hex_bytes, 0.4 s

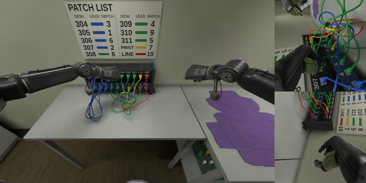R 309 340 484, 33 70 63, -89 1 45, 15, tips 15 26 124, 15 68 125, 6 44 74, -10 40 66, -21 39 59. L -140 376 546, 1 66 75, -100 -1 1, 0, tips 22 -46 123, 17 -49 124, 6 -44 72, -10 -40 63, -21 -39 57. Base. Head 0 42. Camera 1349, 0 67 75, 100 0 0

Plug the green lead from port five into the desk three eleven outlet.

8017FE7FA800800800D7F8008008008008008008008008008008008008008008007E37FB821800800800FFF8008008007F97F38098007FB7C68027FE7C67FD7F57D6800800800800800
